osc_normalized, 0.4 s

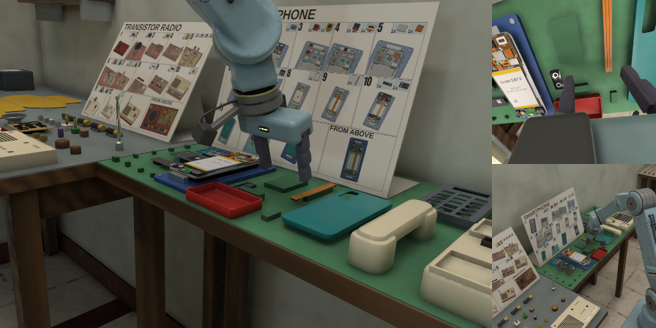R 570 -205 52, 31 0 -95, 0 -100 0, 63. Camera 104 -597 222, 70 66 -28, 69 -72 4

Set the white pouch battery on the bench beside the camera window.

[-0.031, 0.563, 0.019, -0.003, 0.270, -0.005, -0.74]
